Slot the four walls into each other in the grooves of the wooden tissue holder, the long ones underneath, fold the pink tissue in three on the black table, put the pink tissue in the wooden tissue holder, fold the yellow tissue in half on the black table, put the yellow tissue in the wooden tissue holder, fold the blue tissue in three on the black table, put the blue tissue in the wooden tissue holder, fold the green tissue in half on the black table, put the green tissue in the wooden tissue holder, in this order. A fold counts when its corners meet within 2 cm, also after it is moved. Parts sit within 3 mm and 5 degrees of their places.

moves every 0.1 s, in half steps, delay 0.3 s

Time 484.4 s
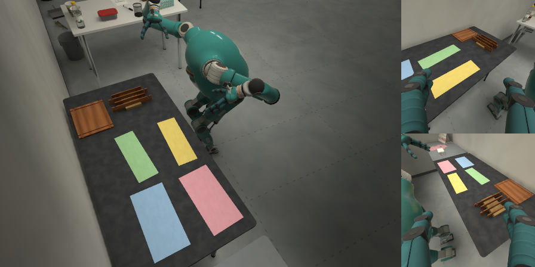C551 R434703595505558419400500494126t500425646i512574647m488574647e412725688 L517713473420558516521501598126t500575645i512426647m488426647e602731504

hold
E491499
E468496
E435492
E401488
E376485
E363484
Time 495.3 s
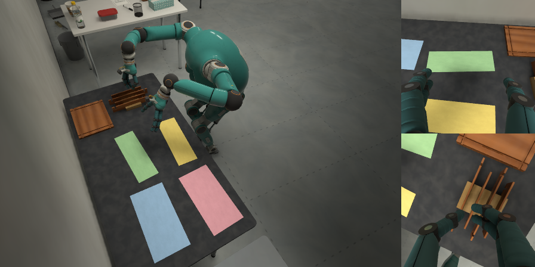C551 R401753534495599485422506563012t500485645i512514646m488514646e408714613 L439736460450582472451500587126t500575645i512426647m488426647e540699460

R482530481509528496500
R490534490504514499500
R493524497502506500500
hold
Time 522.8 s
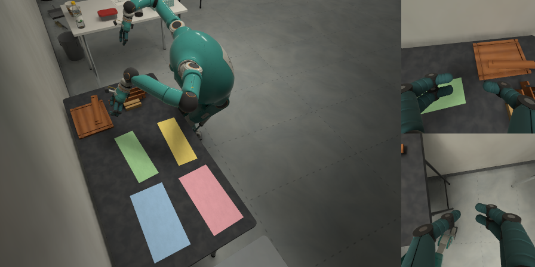C551 R372742641469594485458500591026t500478645i512521647m488521646e422703716 L389736474446582481467500595048t500533630i512468630m488468630e489700455

hold
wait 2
Le497512497
hold
Le494516496
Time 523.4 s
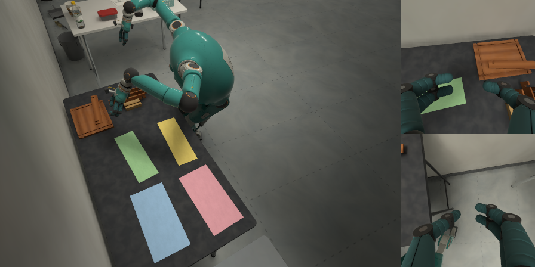C551 R372742641469594485458500591026t500478645i512521647m488521646e422703716 L389736474446582482467500595048t500533630i512468630m488468630e489700455

hold
Le492516497
hold
Le492516497
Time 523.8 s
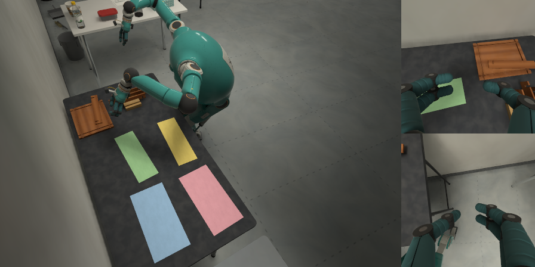C551 R372742641469594485458500591026t500478645i512521647m488521646e422703716 L389736474446582481467500595048t500533630i512468630m488468630e488703454

hold
L499500503e492516497
Le492518497
Le492518497
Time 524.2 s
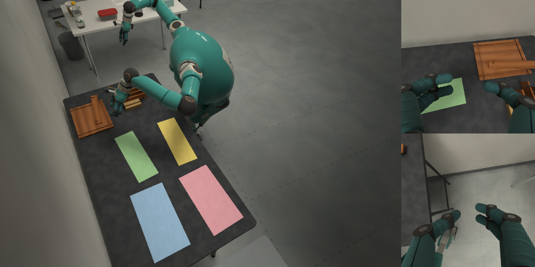C551 R372742641469594485458500591026t500478645i512521647m488521646e422703716 L390736474446582481467500595048t500533630i512468630m488468630e487706454

Le492518497
Le492518497
Le488524496
Le488526496
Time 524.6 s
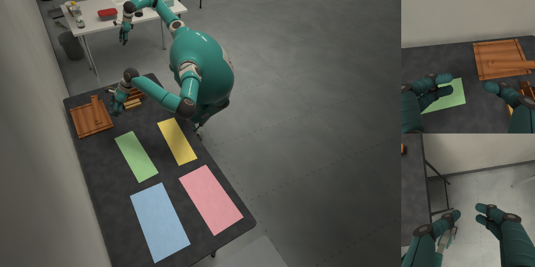C551 R372742641469594485458500591026t500478645i512521647m488521646e422703716 L390736474446582481467500594048t500533630i512468630m488468630e485710453

Le486528497
Le484530498
L498500501e481536496
Le478540498
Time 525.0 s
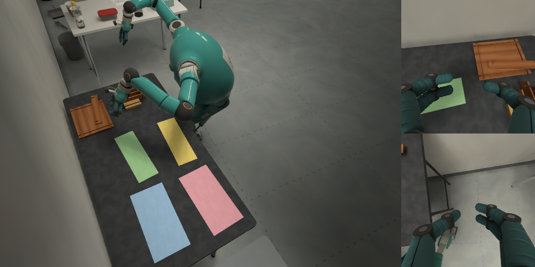C551 R372742641469594485458500591026t500478645i512521647m488521646e422703716 L390736474446582481467500594048t500533630i512468630m488468630e483715452

L499500503e477542500
Le471544502
Le467548504
L498502501500502500500e464552507
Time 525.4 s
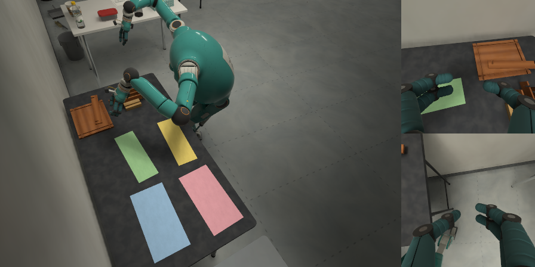C551 R372742641469594485458500591026t500478645i512521647m488521646e422703716 L389736474446582481467500594048t500533630i512468630m488468630e478724452

L494502507499506496500e478518504
L486504514498514494500e497476499
L474512527496526489500e496448500
L462518540492538486500
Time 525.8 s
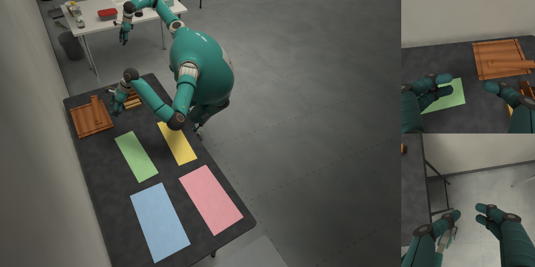C551 R372742641469594485458500591026t500478645i512521647m488521646e422703715 L389736474446582482468500595048t500533630i512468630m488468630e471732453

L454518548492544484500
L452524548490546480500
L449522552490550480500
L441526559490554478500
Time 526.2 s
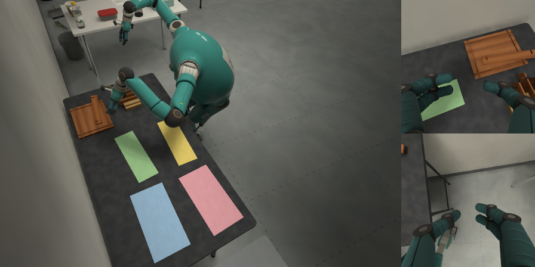C551 R372742641469594485458500591026t500478645i512521647m488521646e422702716 L383739481450586489489506599048t500533630i512468630m488468630e468721454

L437528565489558476500
L436528567489560476500e397508550
L438528568489562476500e405484555
L438526567487560477500e410478562
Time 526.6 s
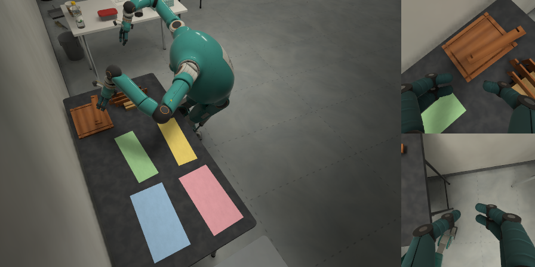C551 R372742641469594486458500591026t500478645i512521647m488521646e422702716 L372745493463593499528512595048t500533630i512468630m488468630e447725461

L437526565487560477500e415474569
L437530565489560476500e415470580
L442530561490556478500e421480586
L451544551489548483500e434498581
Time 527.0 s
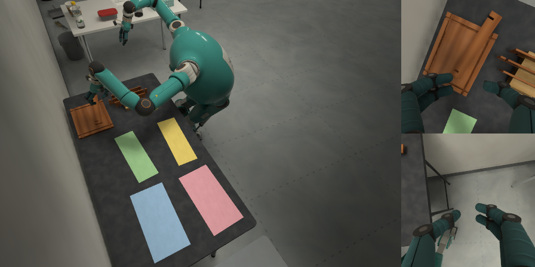C551 R372742641469594486458500591026t500478645i512521647m488521646e422703715 L358751507481598504569510572048t500533630i512468630m488468630e427721474

L463556538491536486500
L479556519495518493500
L494544507499506498500
L500524500
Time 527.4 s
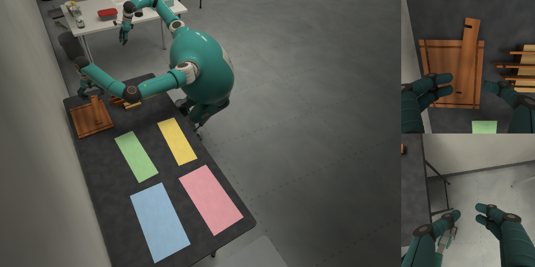C551 R372742641469594486458500591026t500478645i512521647m488521646e422703715 L347760519498600501592501540048t500533630i512468630m488468630e413720491

L500506500501500502500
hold
hold
hold
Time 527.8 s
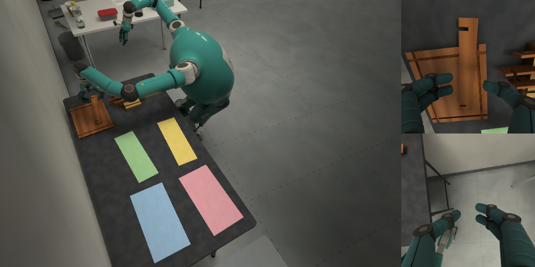C551 R372742641469594485458500591026t500478645i512521647m488521646e422703716 L346767521500600500594500535048t500533630i512468630m488468630e412723492

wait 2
L499520498
L497540497500498500500
L497552497500496500500
L497552499
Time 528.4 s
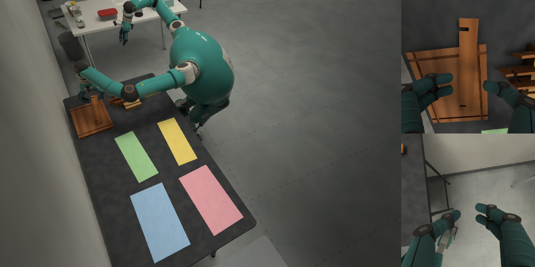C551 R372742641469594485458500591026t500478645i512521647m488521646e422703716 L346768521500600500594500535048t500533630i512468630m488468630e413723491

L497542499500498500500
L497530499
L498522501
L501520502t500497500i500504500m500504500
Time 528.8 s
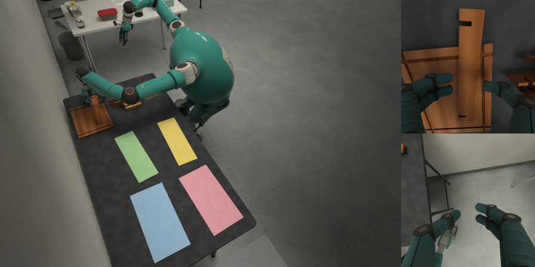C551 R372742641469594485458500591026t500478645i512521647m488521646e422703716 L345778520500600500593500537048t500533630i512468630m488468630e413728491

Lt500496500i500505500m500505500
L500504500i500505500m500505500
Lt500494500i500505500m500505500
Li500505500m500505500
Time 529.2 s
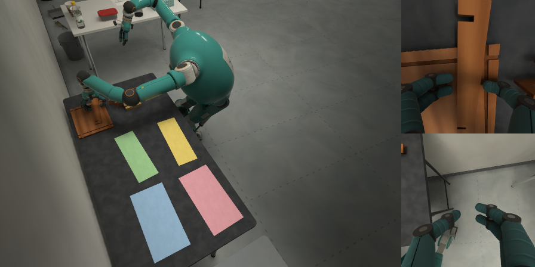C551 R372742641469594485458500591026t500478645i512521647m488521646e422703716 L345783520500600500593500538045t500532630i512469630m488469631e413730491

Li500505500m500505500
Lt500501500i500501500m500501500
Lt500499499i500501499m500501499
Lt500498498i500502499m500502499
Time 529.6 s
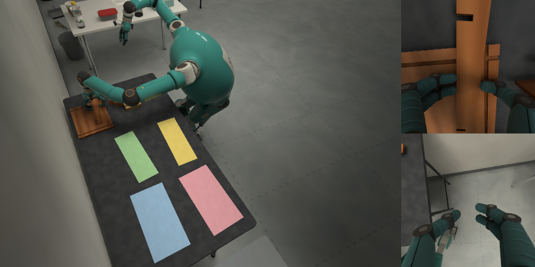C551 R372742641469594485458500591026t500478645i512521647m488521646e422703716 L345783520500600500593500538035t500527630i512475631m488475631e413730491

Lt500496499i500503499m500503499
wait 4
L500496500
L500492500
L500490500
L500486500i500503499m500503499
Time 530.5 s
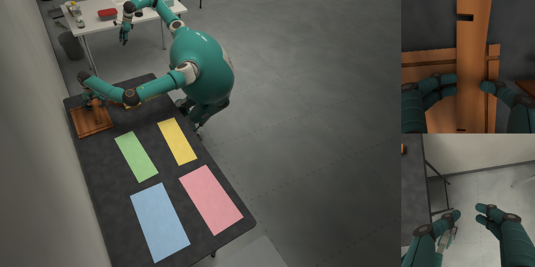C551 R372742641469594485458500591026t500478645i512521647m488521646e422703716 L345783520500600500593500538034t500527629i512475630m488475630e413730491

L500482500t500496498
L500482500
L500480500m500504499
L500476500
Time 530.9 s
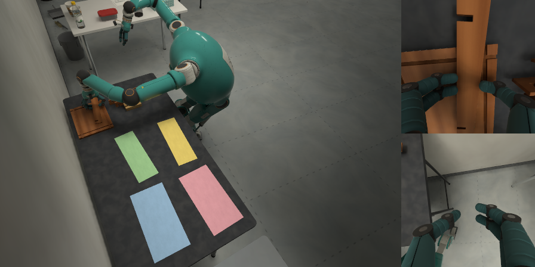C551 R372742641469594485458500591026t500478645i512521647m488521646e422703716 L345780520500600500593500538033t500526630i512476630m488476630e413728491

L500474500
L500472500
L500474500
L500476500
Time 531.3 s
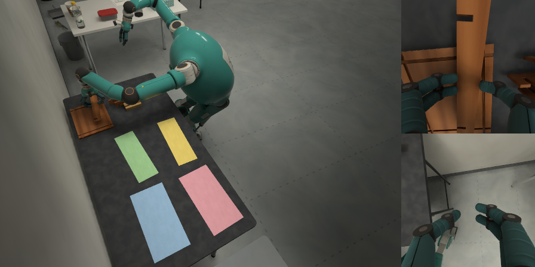C551 R372742641469594485458500591026t500478645i512521647m488521646e422703716 L345775520500600500593500538033t500526629i512476630m488476631e413726491

L500482500
L500486500
L500492500
L500496500
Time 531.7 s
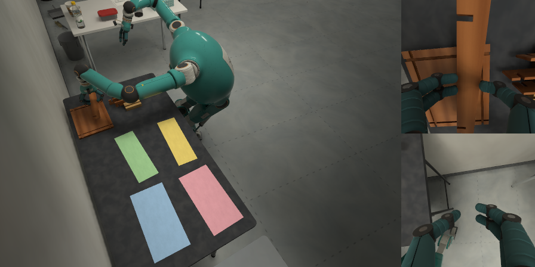C551 R372742641469594485458500591026t500478645i512521647m488521646e422703716 L345770520500600500593500538033t500526629i512476630m488476631e412724492

hold
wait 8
R498500494499500498500 L500482500
R495498487 L501464504501502502500
R490496478498498494500 L506456511503506507500
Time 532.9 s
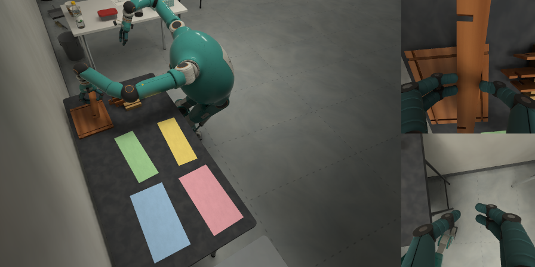C551 R372742641469594485458500591026t500478645i512521647m488521646e422703716 L345769520500600500593500538033t500526629i512476630m488476631e412723492

R487496473497498493500 L511462517504512511500
R486496463496498491500 L512474525506518517500
R482496458496498491500 L515488535509524522500
R480494452496498491500 L519496538509526524500
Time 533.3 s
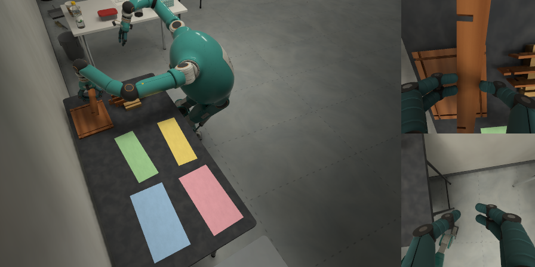C551 R370742638472595484457503590026t500478645i512521647m488521646e417704712 L346762522496600501594503535033t500526629i512476630m488476631e414720490

R479494450496498489500 L519496540510526526500
R479494450496498489500 L519496538511526524500
R477494451496498489500 L519496538511528524500
R479494450496496489500 L517496539509528524500
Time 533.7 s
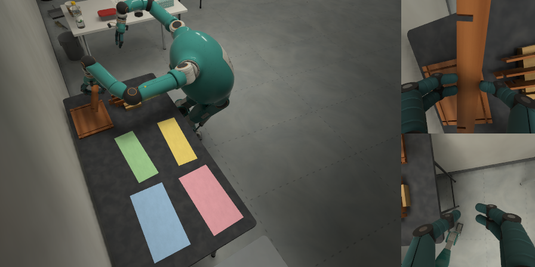C551 R366741628479596481456508590026t500478645i512521647m488521646e407706703 L349759529481598509597517519033t500526629i512476630m488476631e419722482

R479494450496496489500 L517496539510526526500
R480494452496498491500 L517496539512526525500
R479494450496498491500 L519496538509526524500
R479494450496498489500 L519496538509526524500
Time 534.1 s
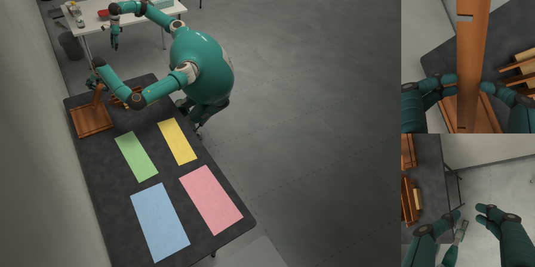C551 R362740618488597478456515588026t500478645i512521647m488521646e399707693 L352758538466592521594535501033t500526629i512476630m488476631e424726476

R477494451496498489500 L517498539509526524500
R478494453496498489500 L516498537510526526500
R479494450496498489500 L516496537510526526500
R479494450496498489500 L517496539511526524500
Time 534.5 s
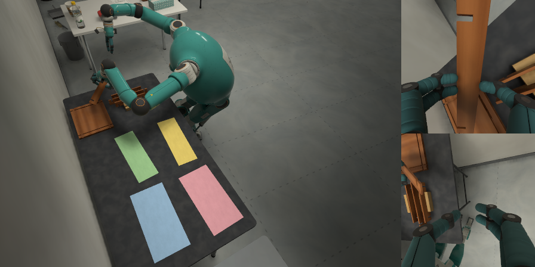C551 R358738607497597475456521587026t500478645i512521647m488521646e392708681 L356756547454582535584552488033t500526629i512476630m488476631e429729472

R479494450496496489500 L517498539511526524500
R479494450496498491500 L517496539510528526500
R481496450496498491500 L517496539510528526500
R485500450495498491500 L514496537509526524500
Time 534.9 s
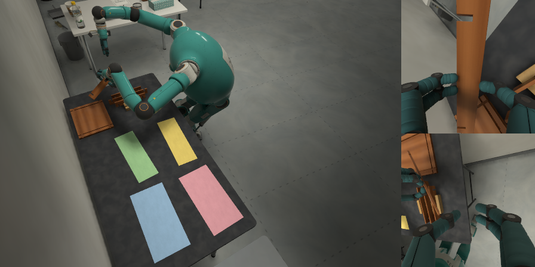C551 R353737596506596472457527586026t500478645i512521647m488521646e388708669 L359755555448570549570568477033t500526629i512476630m488476631e434734469

R492506450495498491500 L514496537509526524500
R498510449498498494500 L515498539510526526500
R504512454499500496500 L517498539509526524500
R505510468 L513498529507520519500e503496497
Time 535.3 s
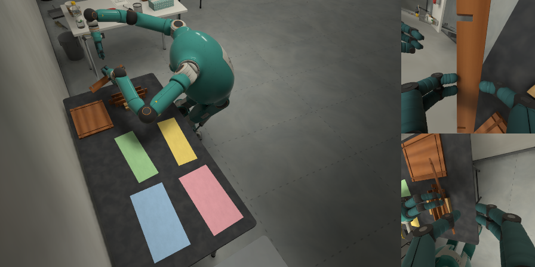C551 R350737585513594470457533584026t500478645i512521647m488521646e386707656 L362754563447556564550581470033t500526629i512476630m488476631e437739468

R503508486 L508498521504512511500e500464489
R503504492500500500500 L504498511503508507500e499446487
R503504492 L507500519503510507500e490428495
R503504492e501496497 L507502523503512507500e482404503
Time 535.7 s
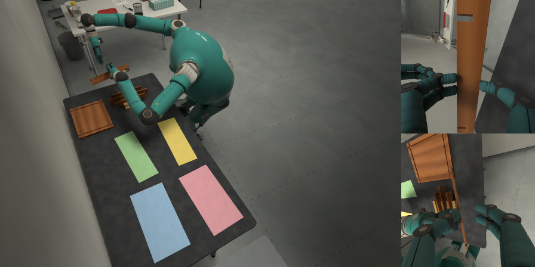C551 R351739577516594469458535584026t500478645i512521647m488521646e386708650 L365753571450544575531590469033t500526629i512476630m488476631e437739468

R503504492 L504500511503508507500e490390502
R503504492 L502498499502504506500e494394507
R503506492 L504498499502506506500
R504506494 L501500504502506506500
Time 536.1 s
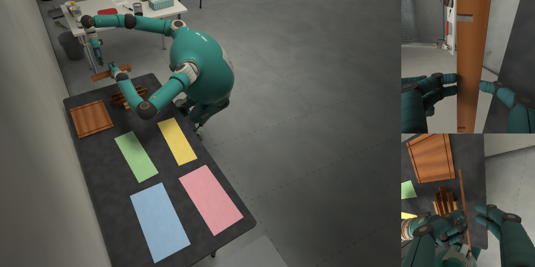C551 R351740575516594469458535584026t500478645i512521647m488521646e386708650 L367753575454539580524592469033t500526629i512476630m488476631e435720467

R504504494e498502501 L503502507502508506500e484420530
R502502495 L503500507501506504500e487424527
L503498503e495456515
Le498492505
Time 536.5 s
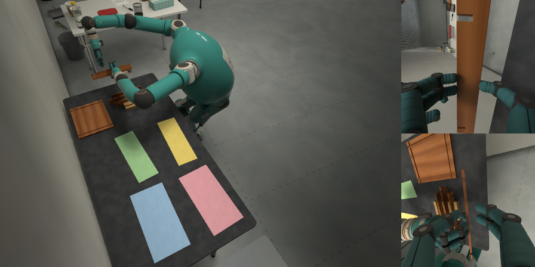C551 R352741574516594469458535584026t500478645i512521647m488521646e386708649 L367753575454535582518594470033t500526629i512476630m488476631e433706470

hold
hold
hold
hold
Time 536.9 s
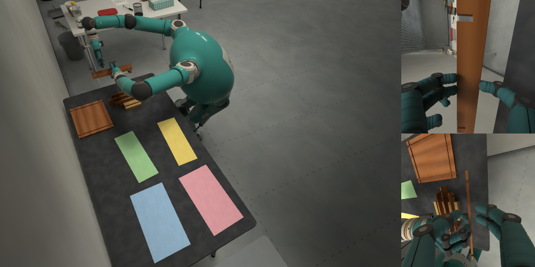C551 R352741573516594469458535584026t500478645i512521647m488521646e386708649 L367752576456534583516594470033t500526629i512476630m488476631e432701472

R503516497t500502500i500497500m500498500
R507530495500498500500t500504500i500495500m500496500
R509532495t500504500i500495500m500496500
R506524493t500504500m500496500
R504520494t500505498i500495498m500496499
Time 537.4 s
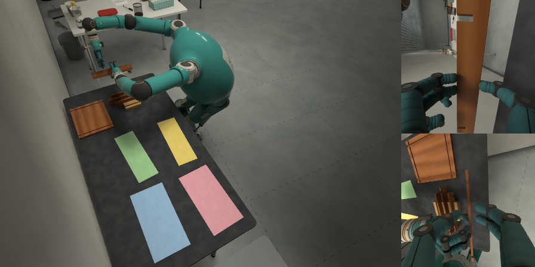C551 R353744573516594469457535583023t500479645i512519647m488520646e385710649 L367753576456534583516594470033t500526629i512476630m488476631e432701473

R504518494t500502500i500499500m500498500
R504518494t500504499i500496499m500497499
R502516495t500500501i500498501m500498501
R501510497t500503501i500496501m500497501
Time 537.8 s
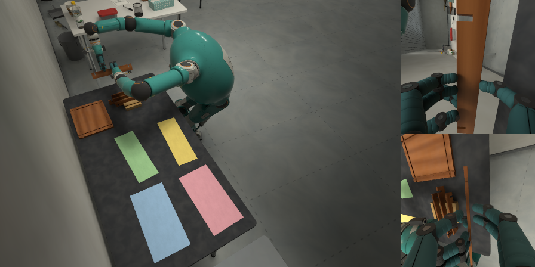C551 R354749572516594469457535583013t500484644i512514646m488516646e385713650 L367753576456534583516594470033t500526629i512476630m488476631e432701472

Ri500496501m500497501
Rt500504501i500495500m500495500
R500500500t500505500i500494500m500494500
Rt500505500i500494500m500494500
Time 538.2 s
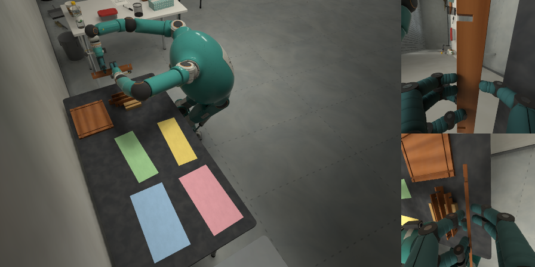C551 R355751571516594469457535583008t500487645i512511647m488513647e385714650 L367753576456534583516594470033t500526629i512476630m488476631e432701472

Rt500501499i500499499m500494499
Rt500512494i500490495m500491496
Rt500523487i500482490m500484491
Rt500531480i500475486m500477486
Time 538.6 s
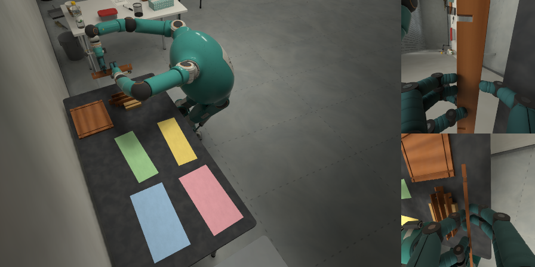C551 R355751571516594469457535583003t500488646i512508648m488508647e385714650 L367753576456534583517594470033t500527629i512476630m488476631e432701472

Rt500530481i500476487m500478487
Rt500529482 Lt500497499i500502499m500503498
Lt500499500i500501500m500501500
Lt500501500i500499500m500499500
Lt500503500i500498500m500498500e502508495
Lt500504500i500496500m500496500
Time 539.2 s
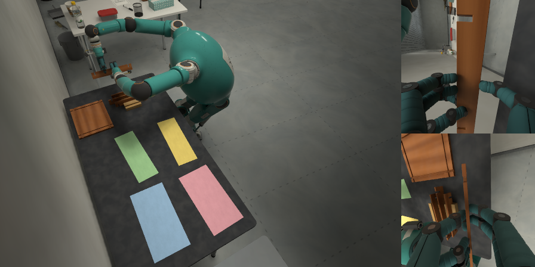C551 R355751571516594469457535583000t500491645i512507646m488508646e385714650 L367752576456534583516594470033t500526629i512476630m488476631e432701472

Lt500506500i500494500m500493500
L500500500501500502500t500509505i500490505m500490505
hold
L501500497500500500500t500504504e503502497
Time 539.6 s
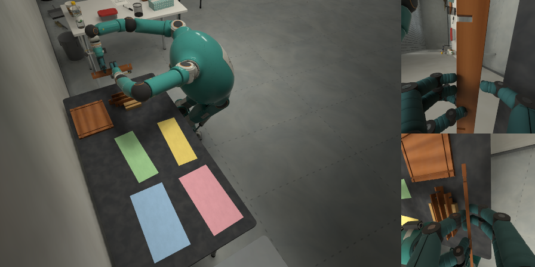C551 R355751571516594469457535583000t500491645i512507646m488508646e385714650 L367753576456534583517594470039t500529629i512473630m488473631e433702472

L508492482e514478497
L517486466i500499501e531456490
L525480454
L527480447501496497500
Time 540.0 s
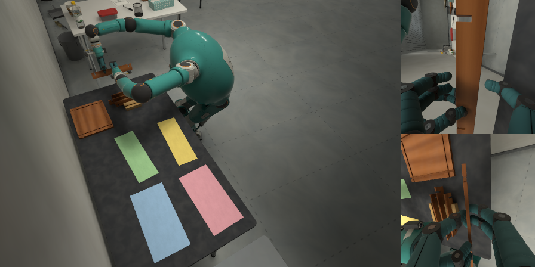C551 R355751571516594469457535583000t500491645i512507646m488508646e385714650 L368752576456534583516594470055t500537634i512465635m488464636e434701471

L525482443508488493500
L520488445511482489500e565520458
L514494463510484492500e547528467
L506498481507488495500e525520482
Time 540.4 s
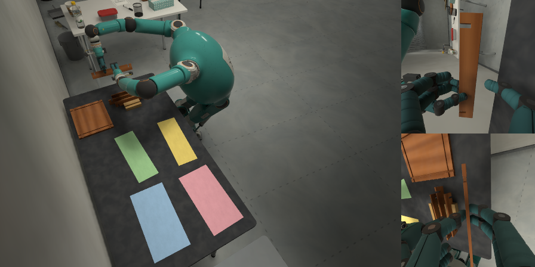C551 R355751571516594469457535583000t500491645i512507646m488508646e385714650 L373748565454534582518594471056t500537634i512464636m488464636e445694467

L501498491505492496500e514512491
L501500491505494496500e512518491
L503498490505494496500e517518487
L503500490503494497500e515522488
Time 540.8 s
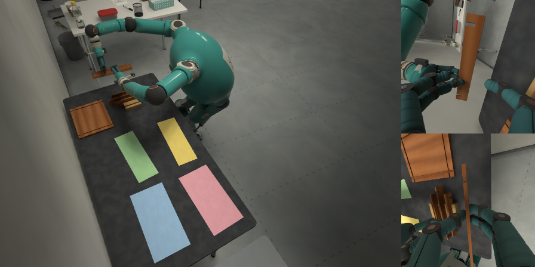C551 R355751571516594469457535583000t500491645i512507646m488508646e385714650 L375747558447531579525595480056t500537634i512464636m488464636e452698462

L503500492503494497500e515526488
L502500495505494496500e512536487
L502500495505494496500e517544483
L502498489505492496500e520544486
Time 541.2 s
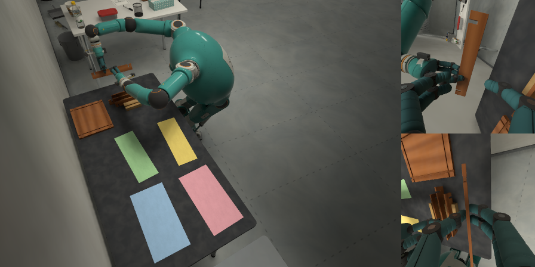C551 R355751571516594469457535583000t500491645i512507646m488508646e385714650 L375747556445530578529594484056t500537634i512464636m488464636e455703459

L501498485505492496500e521532488
L501498487505492496500e516526492
L502496489503492497500
L502498484507488495500
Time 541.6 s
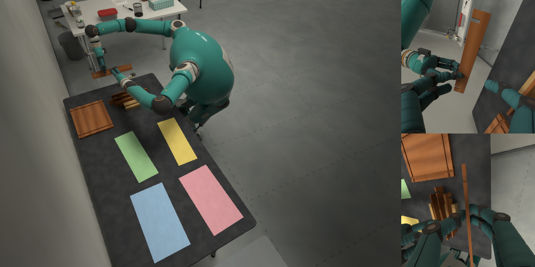C551 R355751571516594469457535583000t500491645i512507646m488508646e385714650 L376747554442530576533594489056t500537634i512464636m488464636e459711456

L504496477510484492500
L506496470513480489500
L506494466514478491500
L505496464515474488500
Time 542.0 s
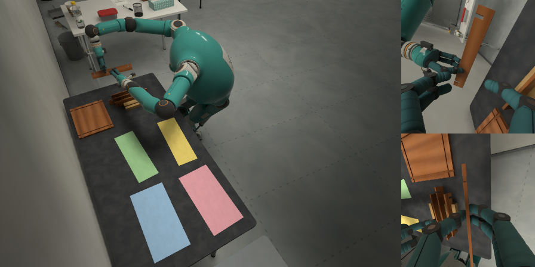C551 R355751571516594469457535583000t500491645i512507646m488508646e385714650 L376746551437529572537593495056t500537634i512464636m488464636e464716455

L504494454518468485500
L501494446521464483500
L497494435524460480500
L488492423528454477500e538524494
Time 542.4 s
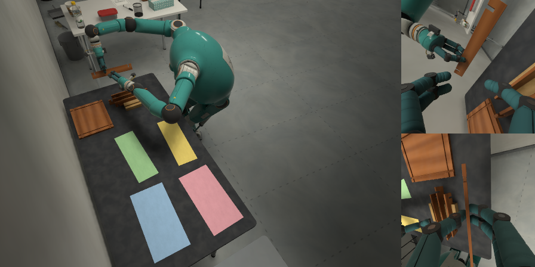C551 R355751571516594469457535583000t500491645i512507646m488508646e385714650 L378745543428529563545589511056t500537634i512464636m488464636e472720453

L486490418529452474500e533528496
L488490417529452474500e528528496
L495488419529452476500e522522500
L501490423529450474500e515518499
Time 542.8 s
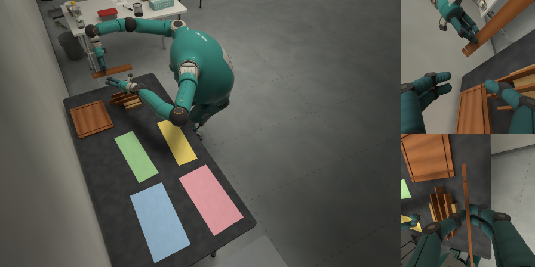C551 R355751571516594469457535583000t500491645i512507646m488508646e385715650 L376744528416531544550576541056t500537634i512464636m488464636e481724452

L509490428529450474500e507510502
Rt500528483m500477487 L517492433527450475500e507508497
L525490437527452475500e503498501
R500500500 L534490442529452474500
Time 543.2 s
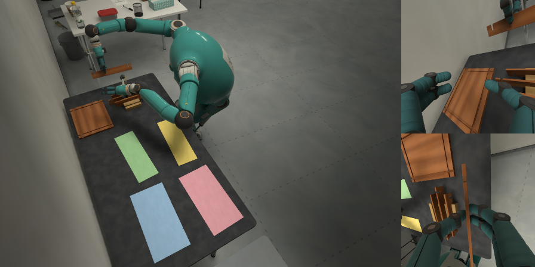C551 R355751571516594469457535583000t500491645i512507646m488508646e385714650 L375742510411541520542555572056t500537634i512464636m488464636e484728452

L540486446527450475500
L545494449526450473500
L534490444527452475500
L521490436529452474500
